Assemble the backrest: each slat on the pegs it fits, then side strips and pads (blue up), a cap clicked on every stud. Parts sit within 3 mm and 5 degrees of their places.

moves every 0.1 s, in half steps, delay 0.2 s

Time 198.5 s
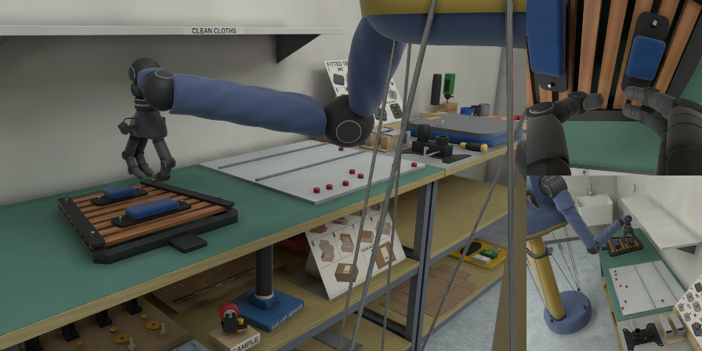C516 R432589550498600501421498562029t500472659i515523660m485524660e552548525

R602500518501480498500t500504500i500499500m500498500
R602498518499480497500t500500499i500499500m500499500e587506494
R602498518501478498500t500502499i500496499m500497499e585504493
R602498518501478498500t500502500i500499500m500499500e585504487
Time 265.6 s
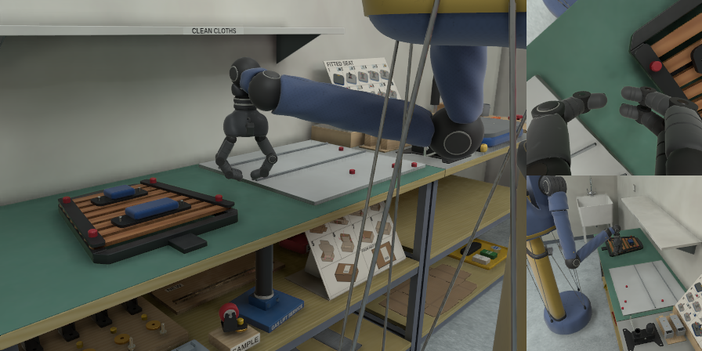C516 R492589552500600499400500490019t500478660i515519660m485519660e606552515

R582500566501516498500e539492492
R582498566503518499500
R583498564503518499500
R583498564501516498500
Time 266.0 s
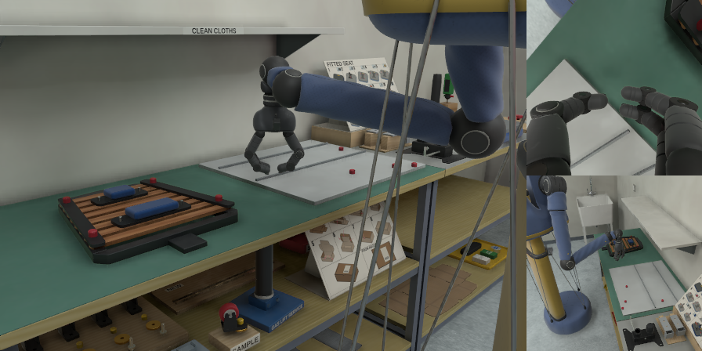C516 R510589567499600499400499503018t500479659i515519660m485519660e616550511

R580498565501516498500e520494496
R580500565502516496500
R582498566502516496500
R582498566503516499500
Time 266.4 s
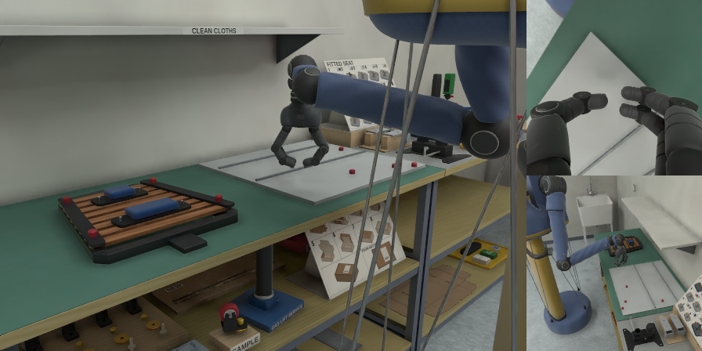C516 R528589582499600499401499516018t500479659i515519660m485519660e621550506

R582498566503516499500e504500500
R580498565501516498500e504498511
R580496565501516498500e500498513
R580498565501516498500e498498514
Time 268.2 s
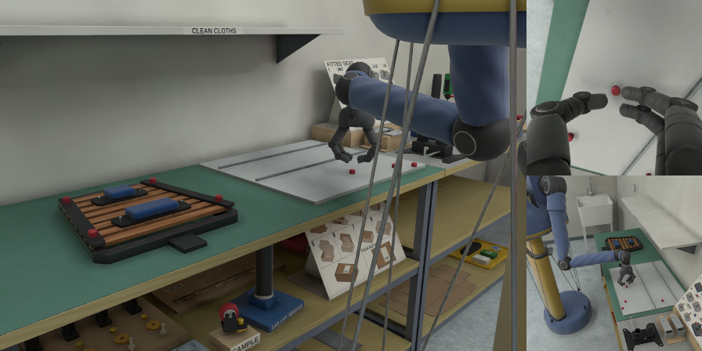C516 R571596617500600500410500543018t500479659i515519660m485519660e618551506

R501524498e477506494
R501524498e471508491
R499522497e473508492
R499518497e477506494
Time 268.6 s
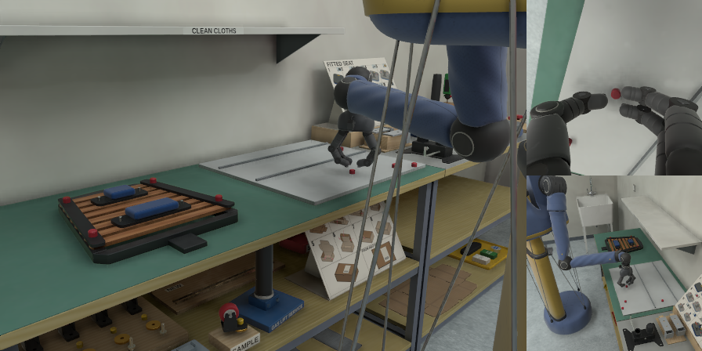C516 R571600617500600500410500544018t500479659i515519660m485519660e616551505

R501514498501500498500e478504494
R501512498e480504495
R501506498e486504498
Re493502501
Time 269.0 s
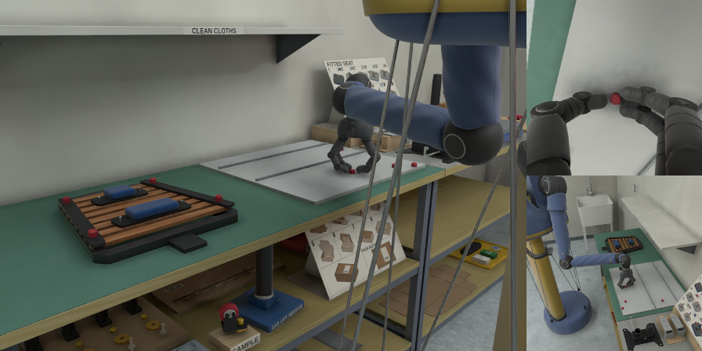C516 R570605617500600500410500544018t500479659i515519660m485519660e611553503

hold
Rm500501500
Rt500504500i500496500m500496500
Rt500505500i500495500
R501498498m500495500
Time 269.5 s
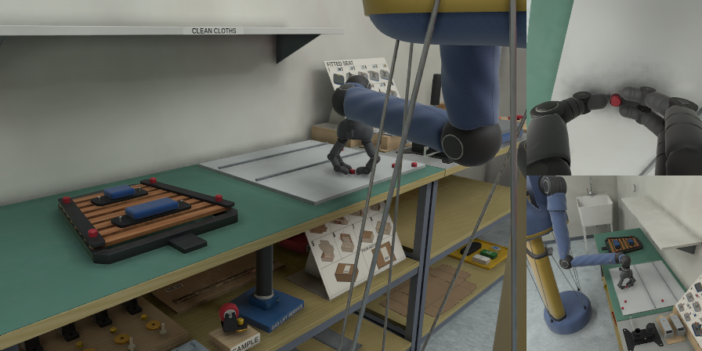C516 R570605617500600500410500544018t500479658i515519660m485519660e611553503

Rt500504500i500496500m500496500
Ri500496500m500496500
Rt500498500i500499500m500500501
Rt500500499m500499500
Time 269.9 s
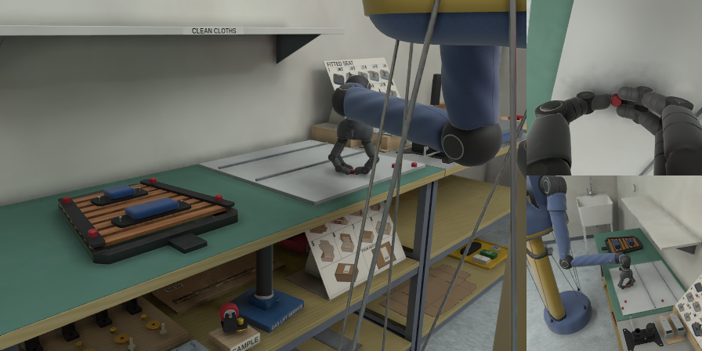C516 R570605617500600500410500544008t500484658i515514660m485514660e611553503

Rt500501499i500499499m500499499
hold
Rt500503499m500498499
hold
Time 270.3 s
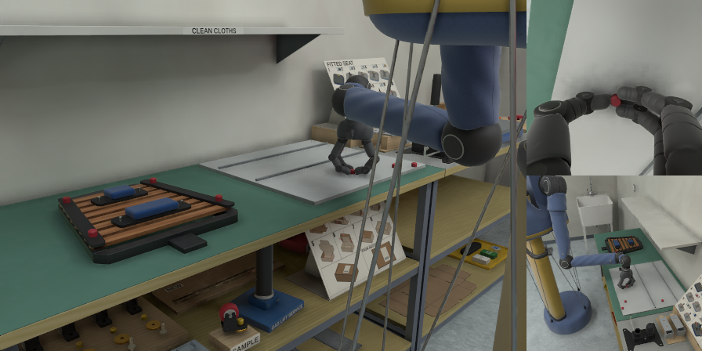C516 R570606617500600500410500544008t500483658i515513659m485513660e611553503

R501494498i500498500
R501480498
R501464498
R494446495e537488524
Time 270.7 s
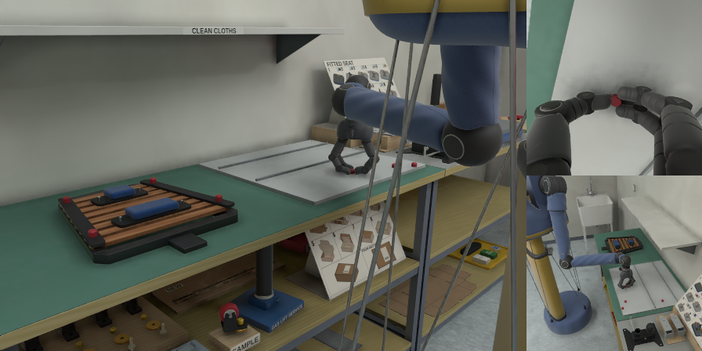C516 R570605617500600500410500544007t500484658i515513660m485513659e611553503

R484436488e543484531
R459442479e532486530
R435456468e517490525
R415474459e501496522
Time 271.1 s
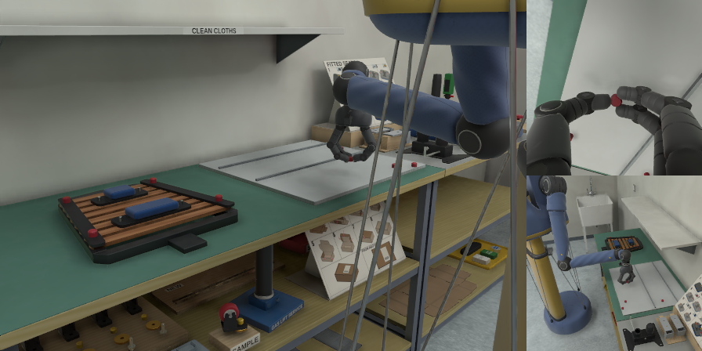C516 R568594616501600500410501544006t500484658i515513660m485513659e620550508

R406490455499500502500e485500517
R400496454e475504517
R400498454e468506516
R401498452e466506517
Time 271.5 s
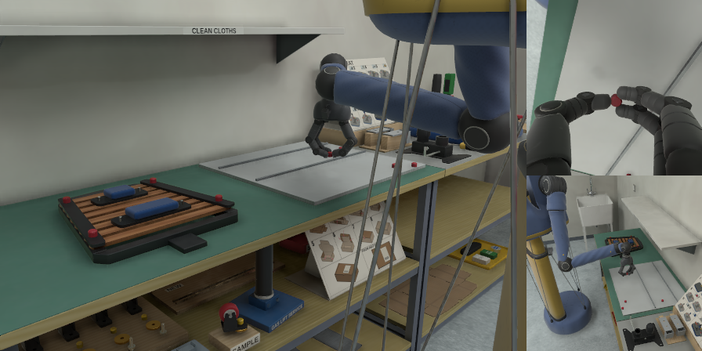C516 R549589607501600501410501544006t500484658i515513660m485513659e623548513

R401496452e460506519
R398494453e456506519
R398496453e450508519
R400496454e445508519
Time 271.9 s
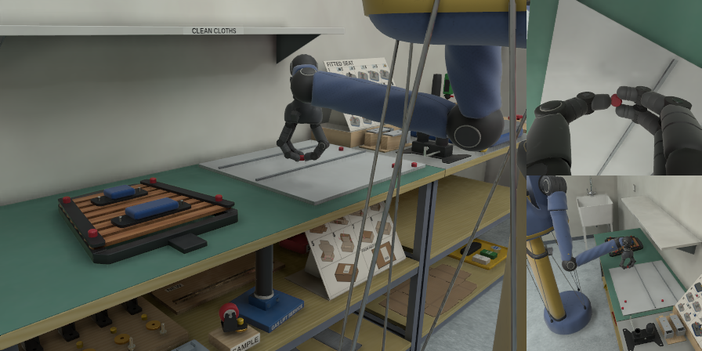C516 R527590597501600500410501544006t500484658i515513660m485513659e618548518

R401496452e441508517
R399496451e436508515
R401496452e432506513
R400496454e430506509
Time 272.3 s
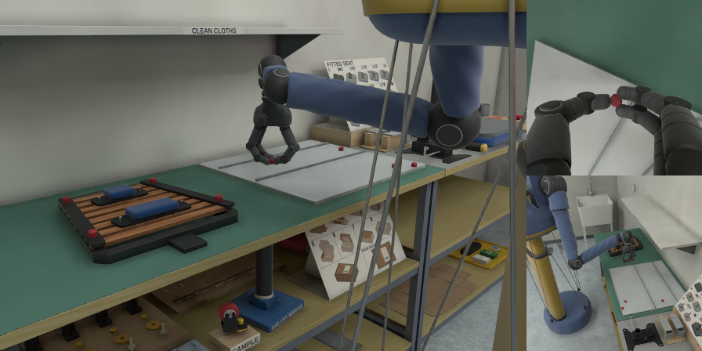C516 R505590587501600500410501544006t500484658i515513660m485513659e609549525

R400496454e424506507
R399496451e421506503
R401494452i500497498m500498500e420504501
R401494452e418504497
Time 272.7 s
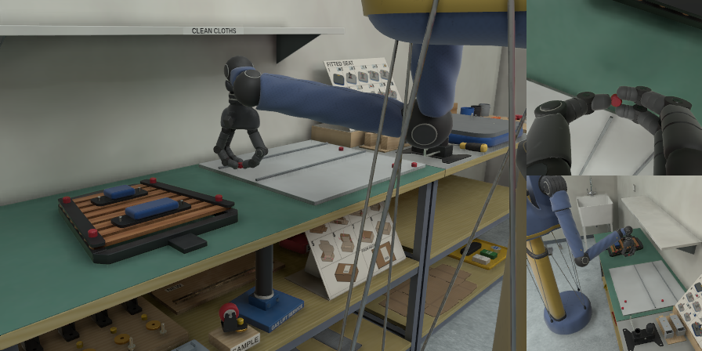C516 R483590577501600501410501544006t500484658i515513660m485513659e595549529

R400496454e416502492
R401496452e413500488
R401494452e413498484
R401496452e412496481
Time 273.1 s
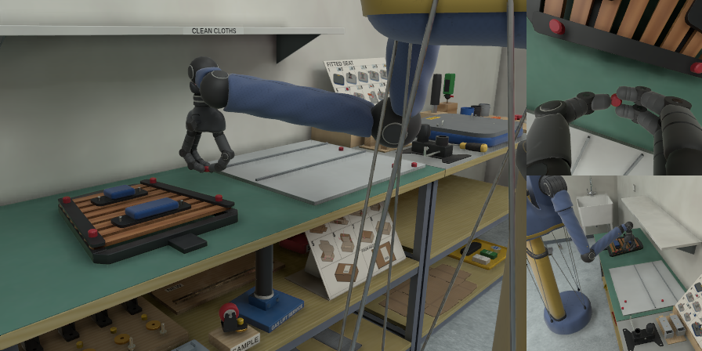C516 R460590567501600501410501544006t500484658i515512659m485513660e577549531

R403496453e411494479
R404496451e411492474
R404494451e410488470
R403494453e408486464
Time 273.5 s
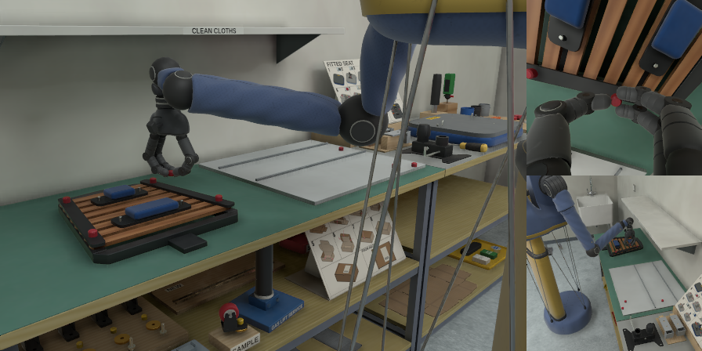C516 R438590557501600500410501544006t500484658i515512659m485513660e558548529

R405496454e409482463
R409498454e412480462
R416496457e419480461
R430500466e432482462
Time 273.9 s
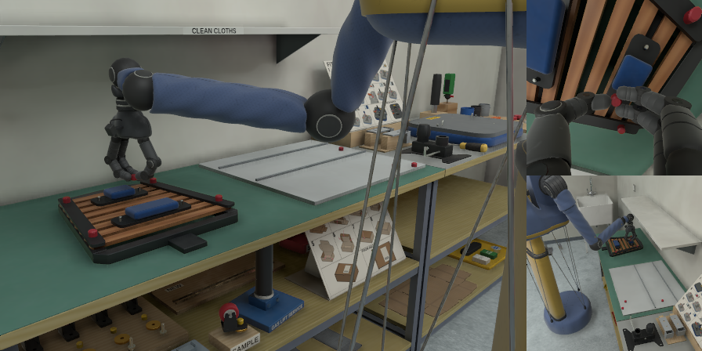C516 R417590547501600500410501544006t500484658i515512659m485513660e538544523

R446504473e444486463
R467508480e464492468
R483510490e479496475
R494506493e488498483
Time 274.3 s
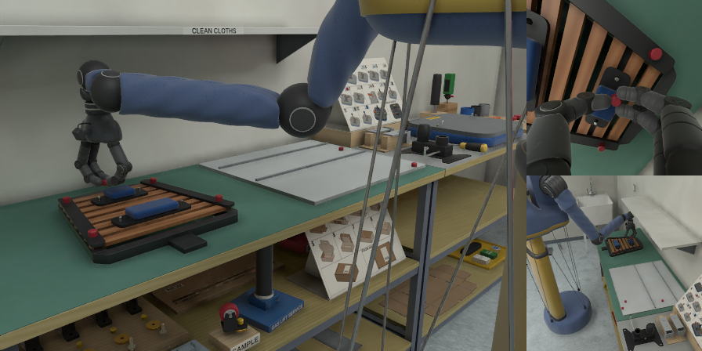C516 R402591540501600500410501544006t500484658i515512659m485513660e523540516

R499500497
hold
hold
hold
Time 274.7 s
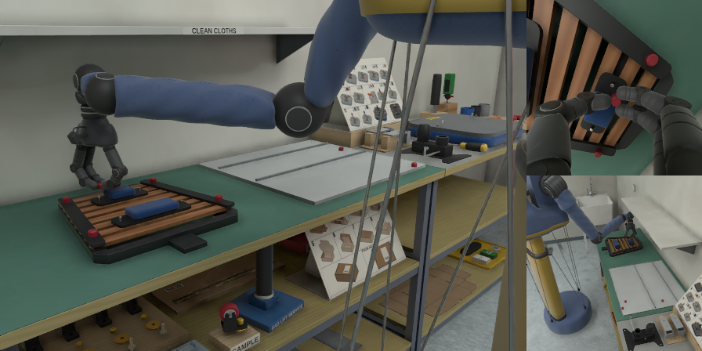C516 R400592540500600500410500544006t500484658i515512659m485513660e521539514

R501502487
R501506478500498500500i500498500m500497499
R502510477
R502512481
R501512487
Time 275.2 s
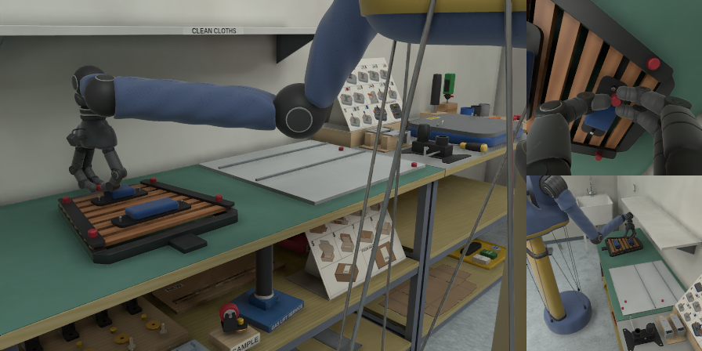C516 R400594537500600500410500544006t500484658i515512659m485513660e521540512

R501514494
R501514498
R501510498
R501504498501500503500
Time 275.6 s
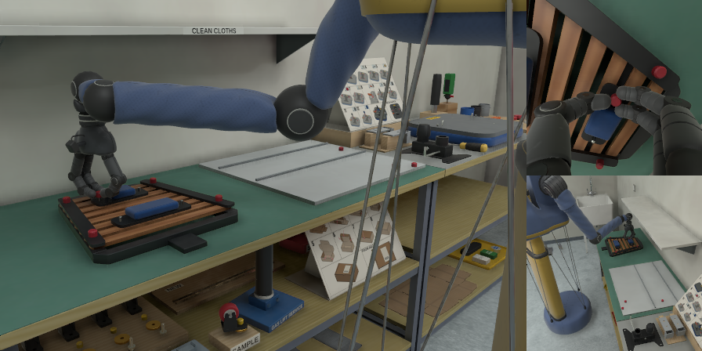C516 R400597535501600500410500543006t500484658i515512660m485512660e521540510

hold
R503498499
hold
hold
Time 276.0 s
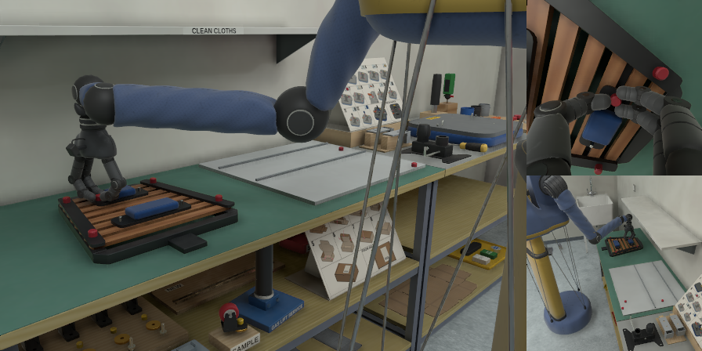C516 R400598535499600500410499543006t500484658i515512660m485512660e522541508

Rt500502500i500499499m500499499
Rt500501500
Rt500499500i500501500m500501500
Rt500498499i500502500m500502500
Rt500496500i500504500m500503500
Rt500497500i500503500m500503500
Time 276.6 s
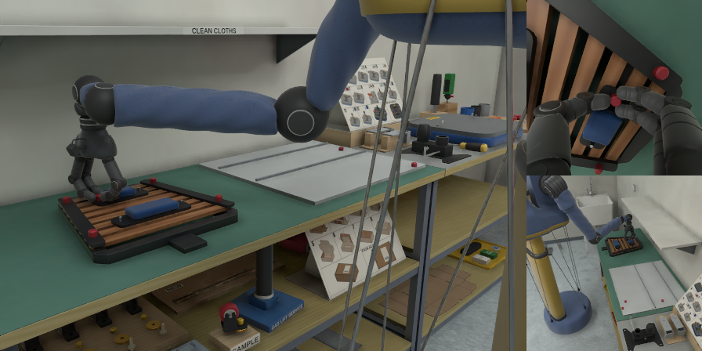C516 R400599535499600500410499543007t500483658i515513660m485513660e522541508

hold
hold
R502494496t500499500
R502482496
R500472500t500499500
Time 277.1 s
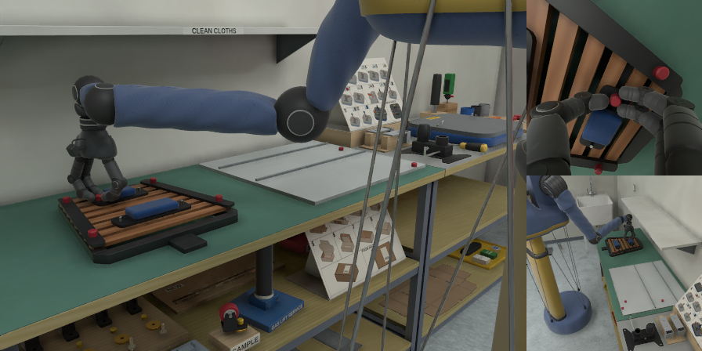C516 R400599535499600500410499543013t500480658i515516660m485516660e522541508

R491470505i500501500m500501500
R484476506t500501500m500502500
R482492505
R488510503t500502501
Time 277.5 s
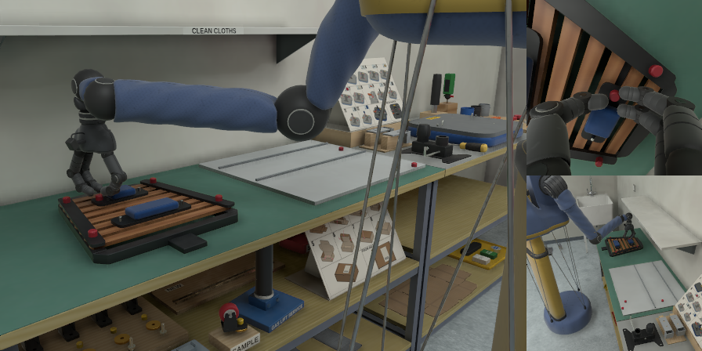C516 R400594536499600500410499543014t500479658i515516660m485516660e521540510

R496520500t500501501
R501520498500500500500
R503526499
R503532499t500498503
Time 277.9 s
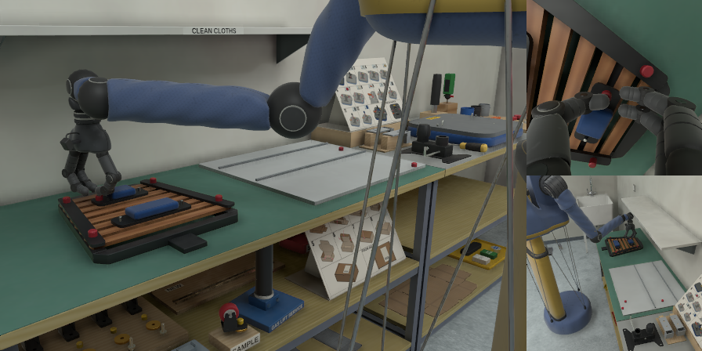C516 R396596537500600500410500543013t500482657i515517660m485518660e518539509

R500536500t500497505
R500540500t500496507
R500540500t500496509
Rt500495511
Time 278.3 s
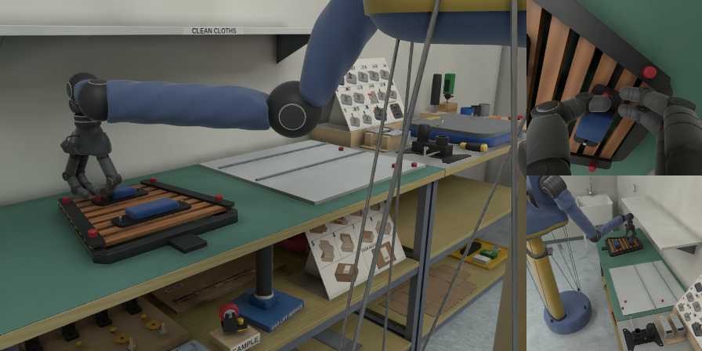C516 R397597537500600499410500543011t500483652i515517660m485518660e516538507

Rt500495513
Rt500494514
Rt500493515
Rt500493516
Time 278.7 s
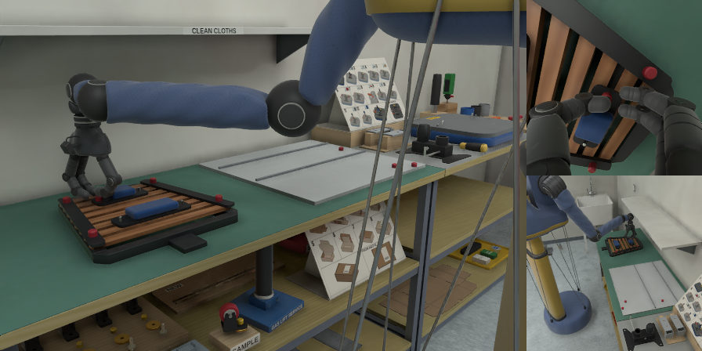C516 R397598537501600499410501543012t500483651i515517660m485518660e516538507

Rt500492516
Rt500491516
R500540500t500488517i500503500m500502500
R500528500t500487516
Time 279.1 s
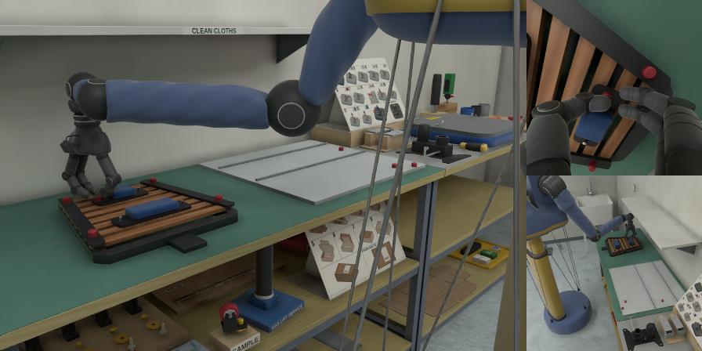C516 R397597537501600499410501543011t500484653i515517660m485518660e516538507

R502510501t500486516i500502500
R504490500
R514470502502502501500t500485511
R545468512501504503500t500488507
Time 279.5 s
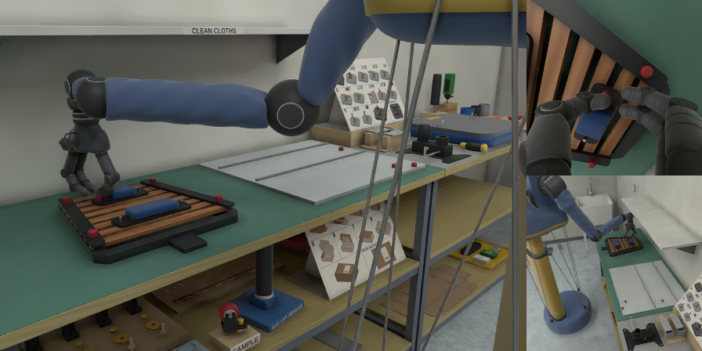C516 R396595537501600499410501543014t500482660i515520660m485519660e516538509

R574472525501506503500t500494500e563520545
R595484537502508501500t500503493e577520549
R601492544500510500500t500508490e582520542
R601498544498510499500t500508492e583520536
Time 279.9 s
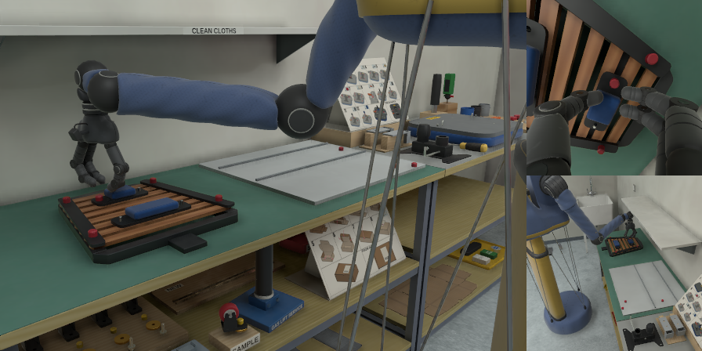C516 R404590540500600500411500546027t500470670i515520660m485520660e525541517

R599500543500510500500t500505495e583518534
R601500544501510498500
R602498547499510497500
R601498544499510497500
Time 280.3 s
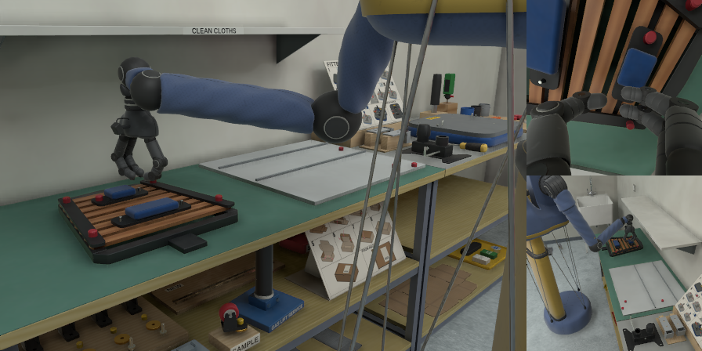C516 R426589550499600500415499552019t500478660i515520660m485520660e545546526

R601498544501510498500
R601498544501510498500e582504522
R599498543500510500500e579500519
R599498543501510498500e578500512
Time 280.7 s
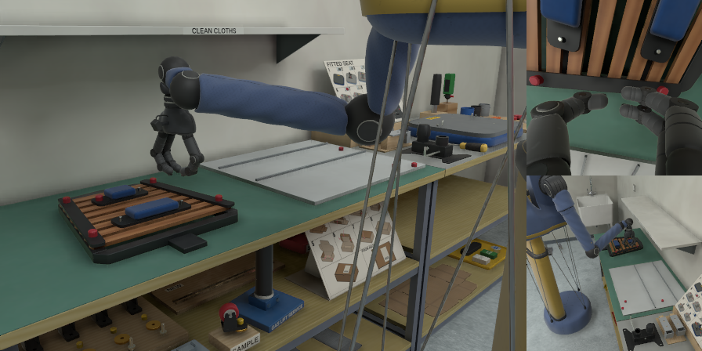C516 R448589561499600500419499559018t500479658i515520660m485520660e565548532

R599498543501510498500e578498507
R599500543501510498500e574500501
R599498543501510498500e569506475
R601498544501510498500e565506468
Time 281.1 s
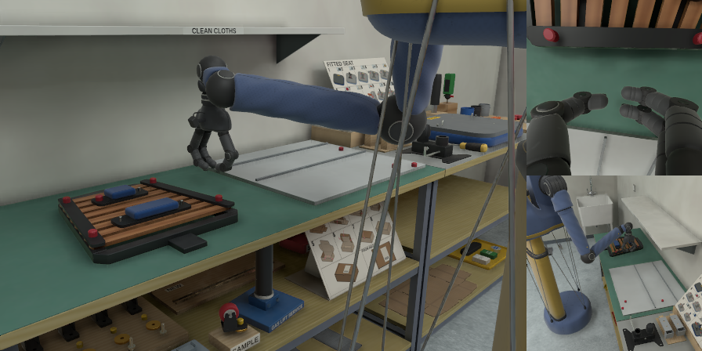C516 R470589571499600500424499565018t500479658i515520660m485520660e584548534

R599498543501510498500e564500481
R599500543501510498500e562496489
R599500543501510498500
R599498543501510498500
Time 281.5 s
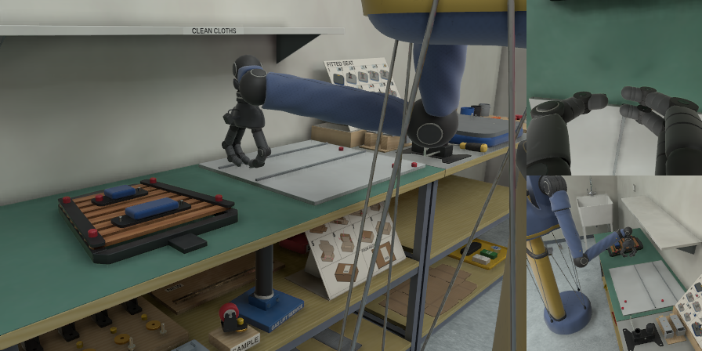C516 R492589581499600500429500571018t500479658i515520660m485520660e600549529

R599496543501510498500
R599498543501510498500e548494487
R599500543501510498500e543492487
R598498545501510498500e536496479
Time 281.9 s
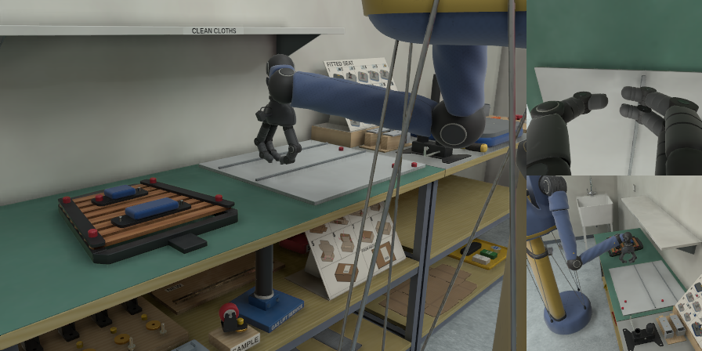C516 R514589592499600500435500576018t500479658i515520660m485520660e612548524

R599498543501510498500e517506457
R599498543501510498500e511508457
R599498543502510496500
R599498543502510496500
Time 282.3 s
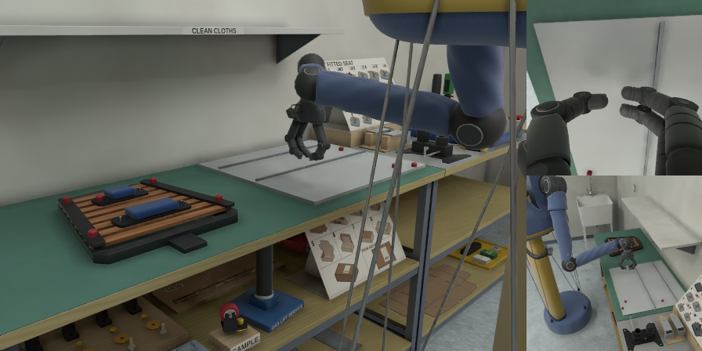C516 R536589602499600499441500581018t500479658i515520660m485520660e620548517

R599500543501510498500
R599500543501510498500
R599498543501510498500
R599498543501510498500e489506491
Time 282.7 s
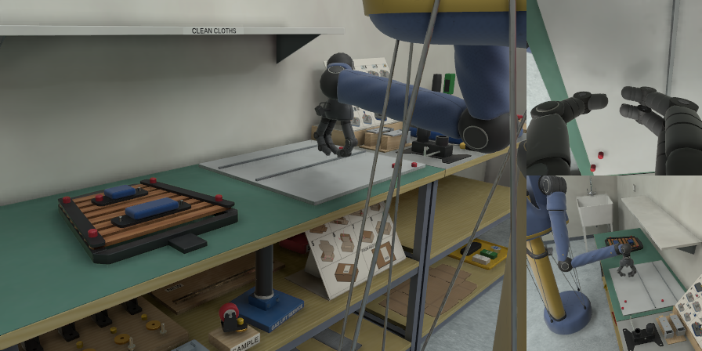C516 R561589613499600499448500585018t500479658i515520660m485520660e624548512

R596498544503510499500e483506494
R597498543501510498500e490502507
R597498543501510498500e496498518
R593502543501510498500
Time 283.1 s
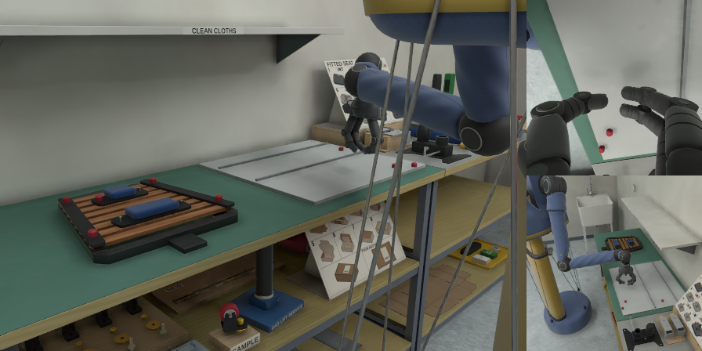C516 R580589622499600499454500589018t500479658i515520660m485520660e622549510

R584504538502510496500
R565512530502508496500
R549522523
R527526513501502498500
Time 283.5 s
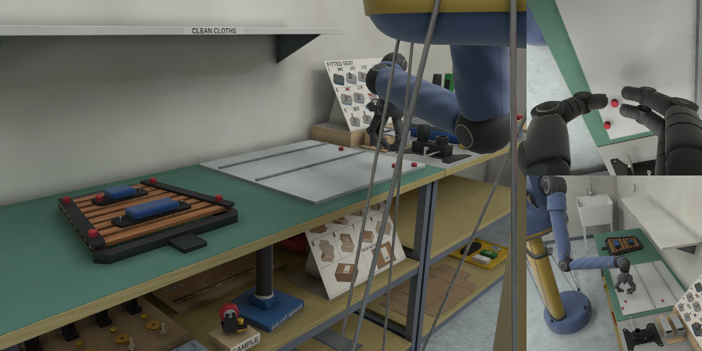C516 R601590632499600499461500592018t500479658i515520660m485520660e622548513

R507522503
R501512498
R499502497
hold
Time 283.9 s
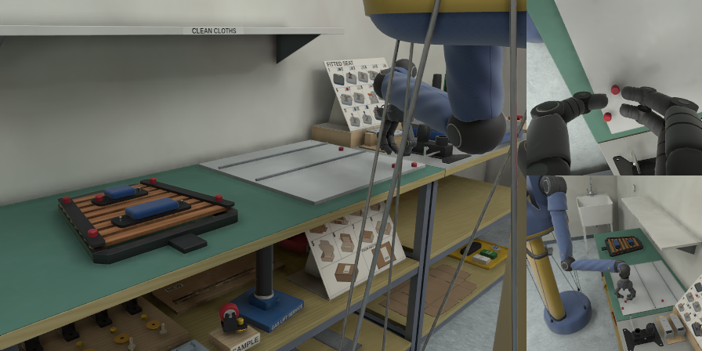C516 R608595635499600499463500593018t500479658i515520660m485520660e617549515

hold
hold
hold
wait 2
R498496499
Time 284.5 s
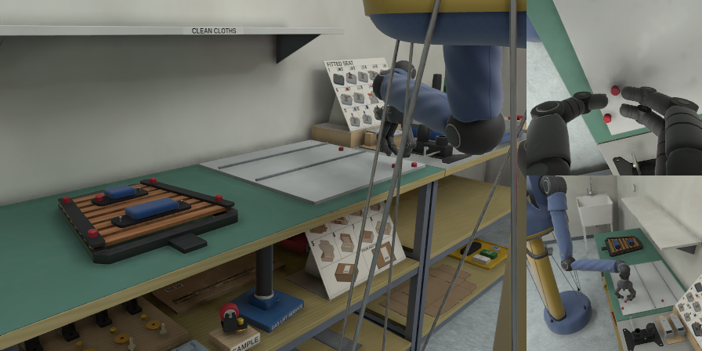C516 R608596635500600500463500593018t500479658i515520660m485520660e617549514

hold
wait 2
R501508498
R502520496
R500526496
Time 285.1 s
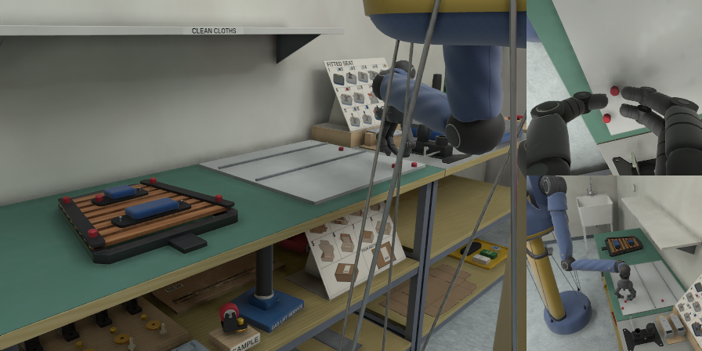C516 R608596635500600500463500593018t500479658i515520660m485520660e617549515

R499524497
R501520498
R501518498
R500516500
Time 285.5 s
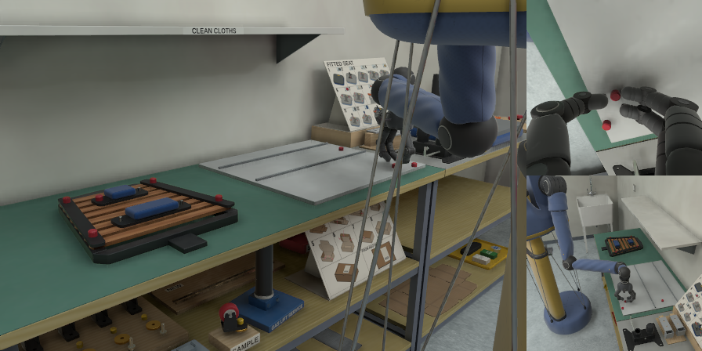C516 R608601635500600500463500593018t500479658i515520660m485520660e612551513

R501512498
hold
hold
R501500498
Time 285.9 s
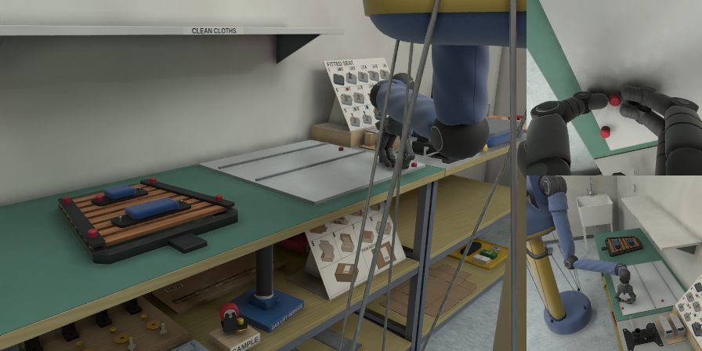C516 R608606635500600500463500593018t500479658i515519660m485520660e608552513

hold
Rt500503501i500496501m500496501
hold
Rt500504500i500495500m500495500
Rt500504500i500495500m500495500
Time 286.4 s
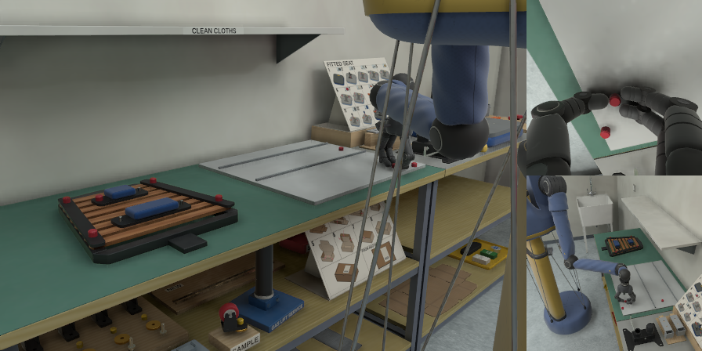C516 R608605635500600500463500593015t500481658i515518660m485518660e608552513

Ri500495500m500495500
R500498496t500498500i500500501m500495500
Rt500500499i500500499m500500499
R501500498t500502498i500499498m500499498
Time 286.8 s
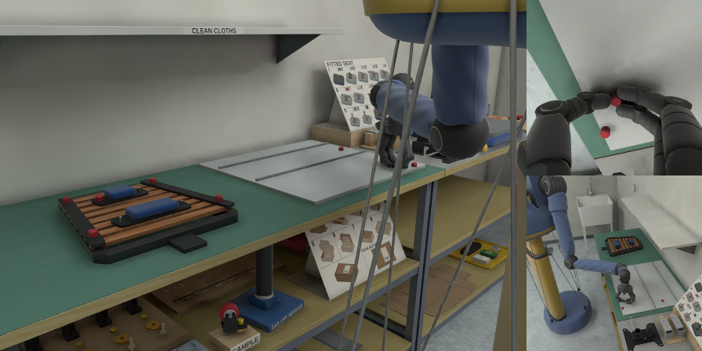C516 R608605635500600500463500593007t500484659i515513660m485513660e608552513

Rm500501499
Rt500503499i500498500m500499500
hold
hold
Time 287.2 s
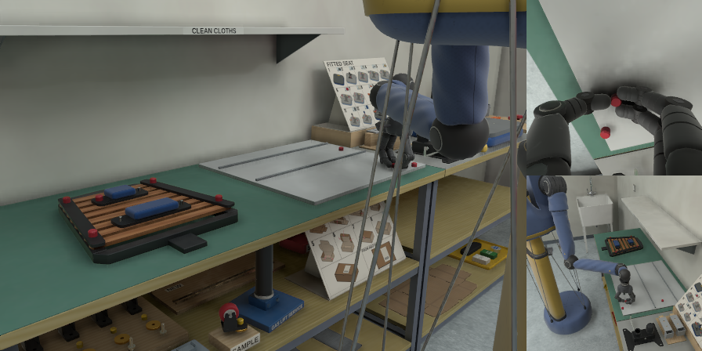C516 R608606635500600500463500593007t500484658i515513659m485513659e608552513

hold
hold
R502482496e511496509
R500466496e528492511
R495448496e541488512
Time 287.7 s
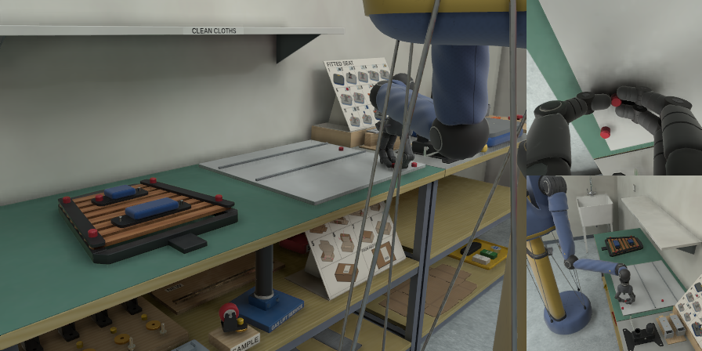C516 R608606635500600500463500593006t500484658i515513660m485513660e608552513

R485438493e544486514
R465440484e541488508
R442452473e530492503
R421470466e514496498
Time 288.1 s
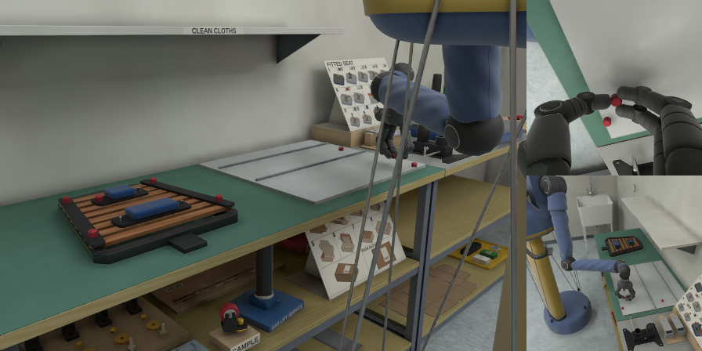C516 R606596634500600500463500593007t500484658i515513660m485513660e618549514

R410486461e500500496
R405496458e492504494
R403498457i500497499m500498499e490504498
R403498457e487504500
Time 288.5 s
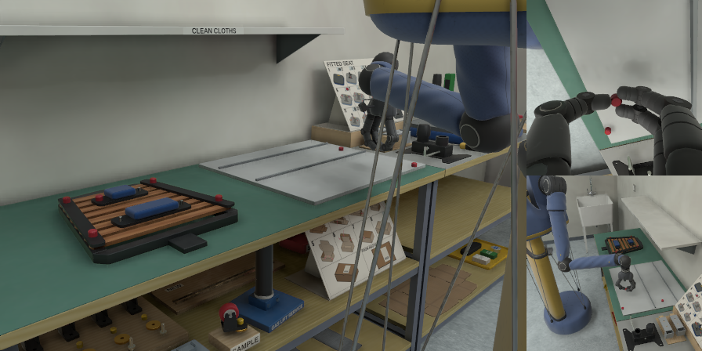C516 R590589627501600500463500593007t500484658i515513660m485513660e624548512

R402498459e485504504
R402496459e481504509
R403496457e478504510
R403496457e475504511
